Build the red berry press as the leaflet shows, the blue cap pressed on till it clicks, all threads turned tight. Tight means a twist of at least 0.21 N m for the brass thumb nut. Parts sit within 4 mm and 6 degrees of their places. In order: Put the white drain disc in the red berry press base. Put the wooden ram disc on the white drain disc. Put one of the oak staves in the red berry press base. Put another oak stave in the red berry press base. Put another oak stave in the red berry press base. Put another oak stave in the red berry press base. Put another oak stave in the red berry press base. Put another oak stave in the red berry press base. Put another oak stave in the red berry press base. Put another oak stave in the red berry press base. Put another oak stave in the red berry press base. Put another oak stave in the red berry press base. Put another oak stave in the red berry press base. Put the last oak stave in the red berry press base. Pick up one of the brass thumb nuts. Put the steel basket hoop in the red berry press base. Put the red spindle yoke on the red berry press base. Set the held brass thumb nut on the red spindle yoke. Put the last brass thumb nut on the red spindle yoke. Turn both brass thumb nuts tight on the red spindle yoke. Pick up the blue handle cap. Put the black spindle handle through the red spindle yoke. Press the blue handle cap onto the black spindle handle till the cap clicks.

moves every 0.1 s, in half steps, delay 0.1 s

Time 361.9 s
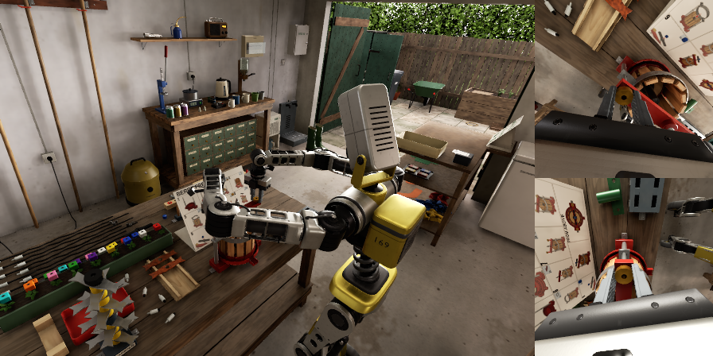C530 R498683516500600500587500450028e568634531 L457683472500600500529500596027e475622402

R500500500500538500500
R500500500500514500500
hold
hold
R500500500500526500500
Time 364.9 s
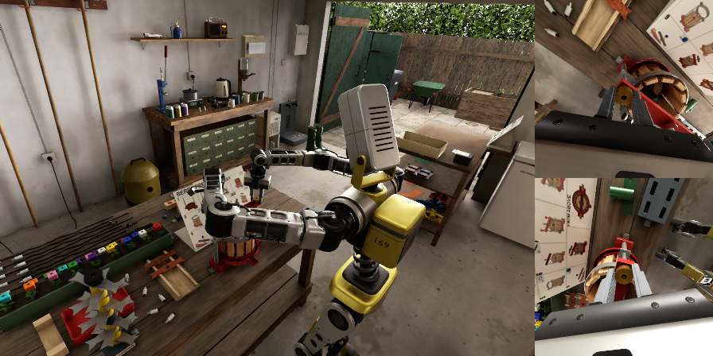C530 R498683516500600500594500467028e568634531 L457683472500600500530500596027e475622402

R500500500500526500500
hold
hold
R500500500500514500500
R500500500500524500500
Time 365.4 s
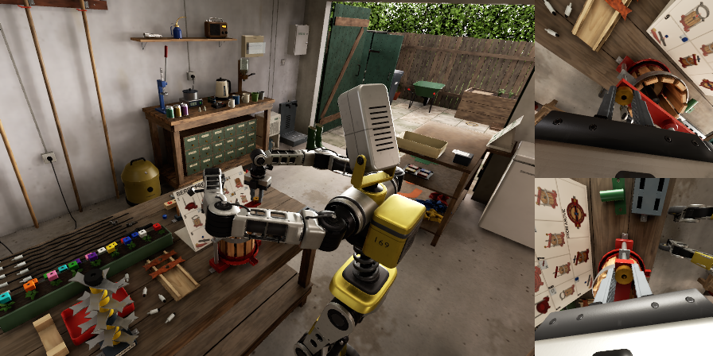C530 R498683516500600500590500456028e568634531 L457683472500600500530500596027e475622402

R500500500500520500500
hold
hold
L500500500500506500500
L500500500500512500500
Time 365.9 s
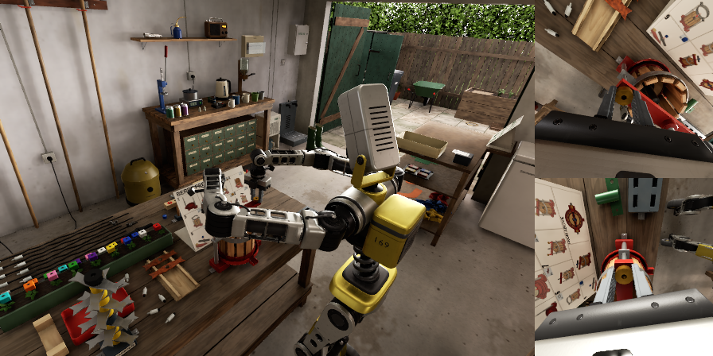C530 R498683516500600500585500448028e568634531 L457683472500600500530500596027e475622402

L500500500500512500500
hold
hold
R500500500500504500512 L500500500500504500513
hold
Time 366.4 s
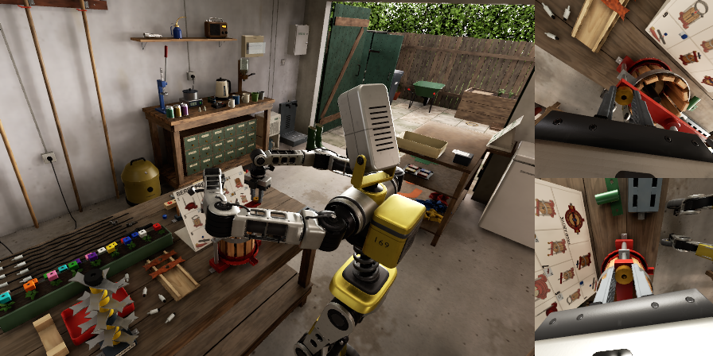C530 R498683516500600500585500447040e568634531 L457683472500600500534500594040e475622402

hold
hold
R500496500 L500496500
R500474500 L500476498
R500448500 L494452494
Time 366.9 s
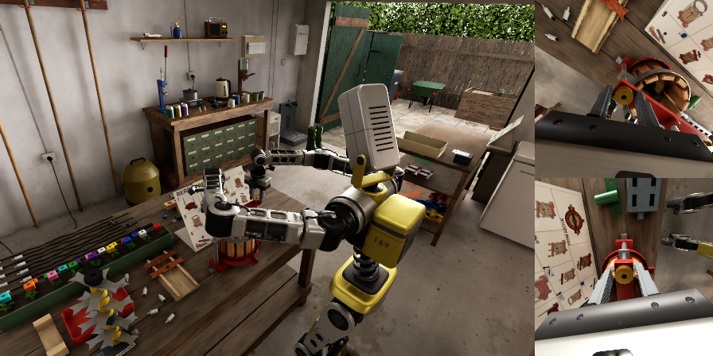C530 R498681516500600500584500446040e568633531 L457681472500600500535500594040e475621402

R500426498 L477440477
R500416498 L461440459
R500426500 L451442449
R500444500 L453446449
R500470500 L461456457
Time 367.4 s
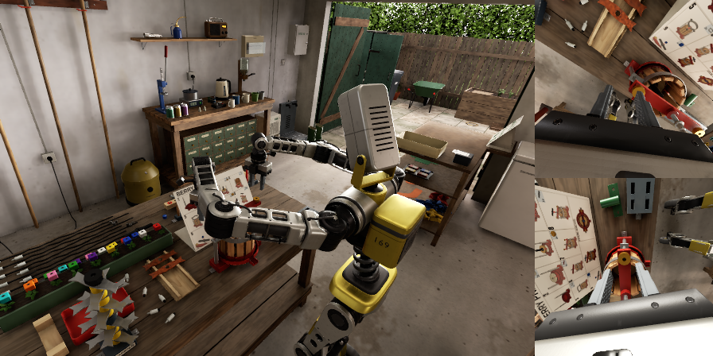C530 R498664516500600500584500446040e567625530 L449667463500600500535500594040e476617397

L469468469
L482482482
hold
hold
hold
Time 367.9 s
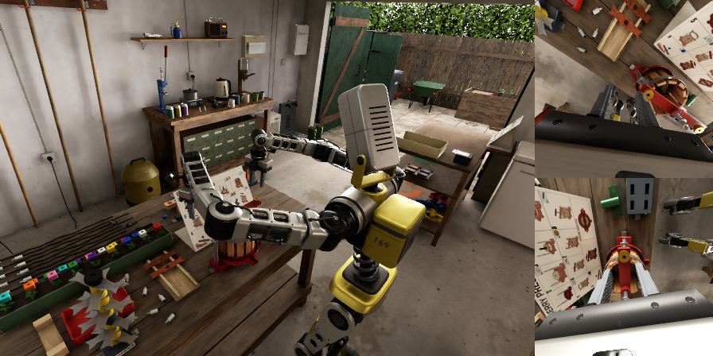C530 R498661516500600500584500446040e567623529 L443661457500600500535500594040e477616394

hold
hold
hold
L500502502
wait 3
B500500499
B500500495
B500500490
